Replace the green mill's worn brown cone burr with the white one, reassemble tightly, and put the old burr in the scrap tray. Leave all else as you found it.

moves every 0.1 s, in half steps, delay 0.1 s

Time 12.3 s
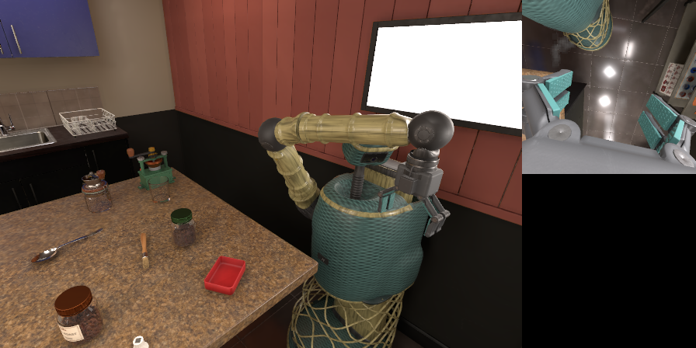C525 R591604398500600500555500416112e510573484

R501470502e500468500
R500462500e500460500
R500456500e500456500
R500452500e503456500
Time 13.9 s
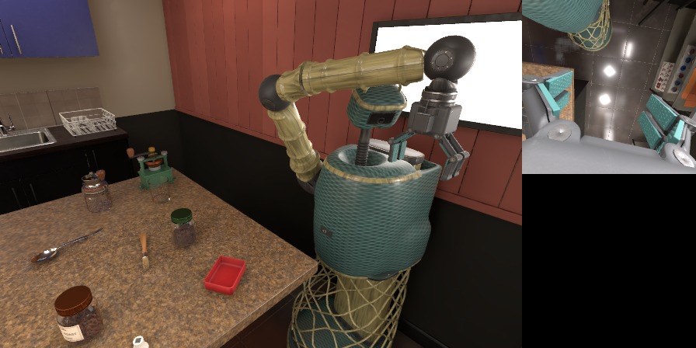C525 R591567398500600500555500416112e511537484

R500458500e500458500
R500460500e500458500
R500460500e499460498
R500460500e499460498
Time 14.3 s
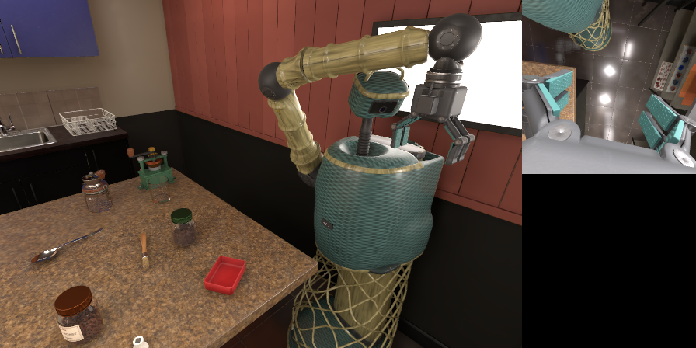C525 R591558398500600500555500416112e511528484

R503456500e502458499
R503456500e501458502
R500460500e500458500
R500458500e500458500
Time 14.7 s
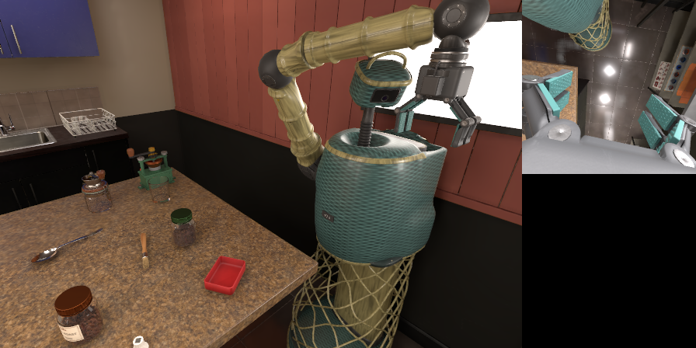C525 R591549398500600500555501416112e511519484

R500458500e500458500
R500460500e500458500
R500458500e500458500
R500458500e500458500
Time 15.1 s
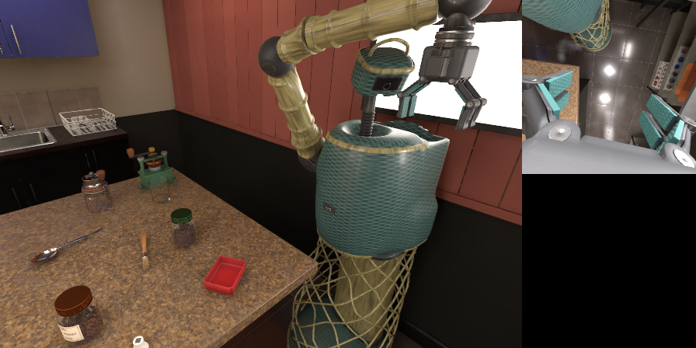C525 R591540398500600500555501416112e511510484

R500458500e500458500
R500458500e500458500
R500458500e500458500
R501460502e500460500
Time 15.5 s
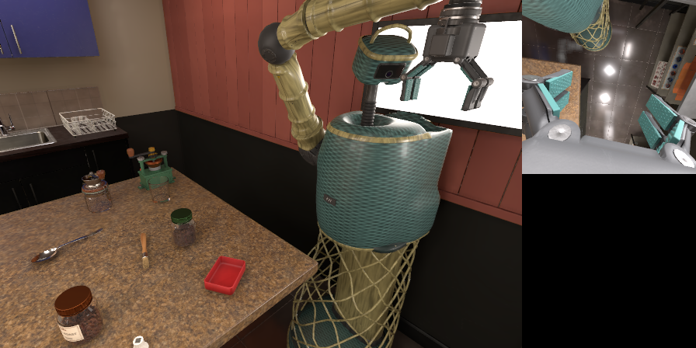C525 R591531398500600500555500416112e511501484

R500460500e500460500
R500458500e500460500
R500458500e500460500
R500460500e500460500
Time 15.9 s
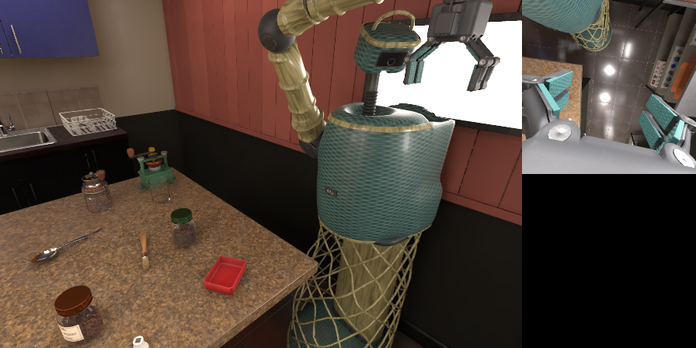C525 R591522398500600500555500416112e511492484

R500462500e500460500
R500460500e500460500
R501460502e500460500
R501462502e500460500
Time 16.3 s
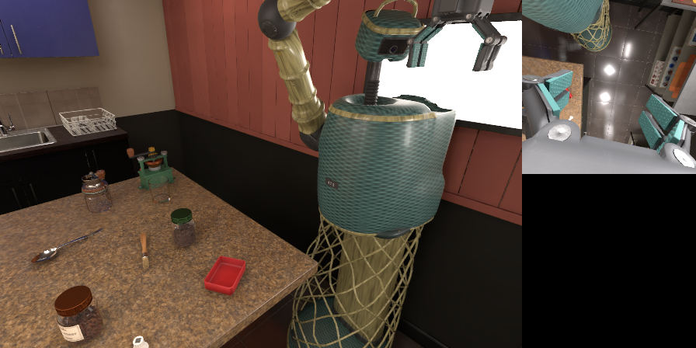C525 R591514398500600500555500416112e511484484

R500466500e497462500
R500472500e496462498
R500478500e497470500
R500484500e500482500
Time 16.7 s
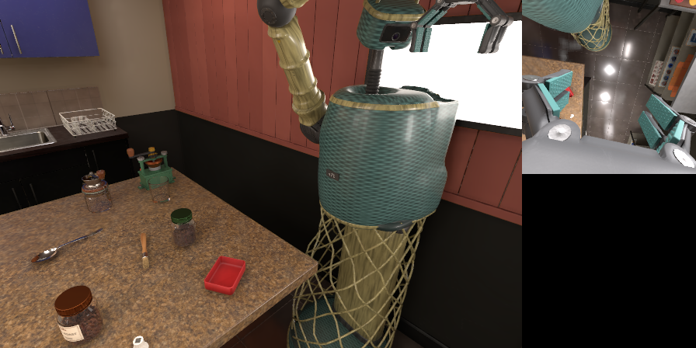C525 R591508398500600500555501416112e510476484

Re500494500
hold
hold
R482504510500506500500
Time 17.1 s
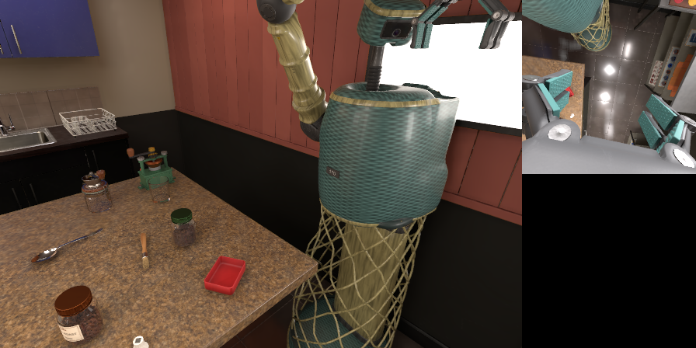C525 R591507398500600500555500416112e510475484

R462510520500514500500
R438518535500520500500
R419522546500526500500
R401528555500532500500
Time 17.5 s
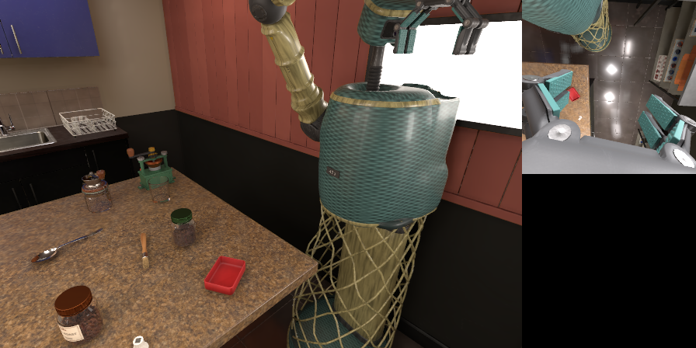C525 R579511404499600500542500409112e500476493

R390532558502536499500e426506593
R386536562502538499500
R387536564500540500500
R388534565501540502500
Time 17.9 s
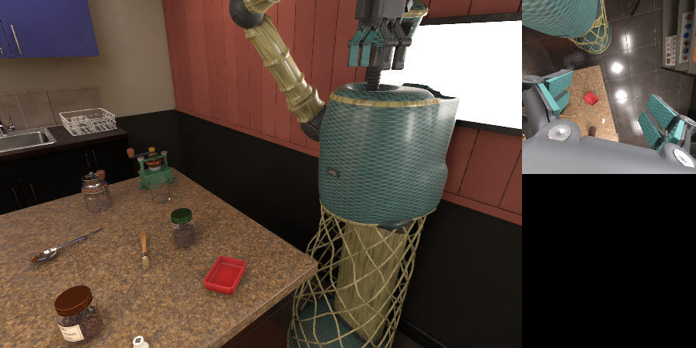C525 R554519417501600500515500401112e484478514

R390534564501538502500
R390536564501538502500
R388536565500538500500
R389536567500538500500
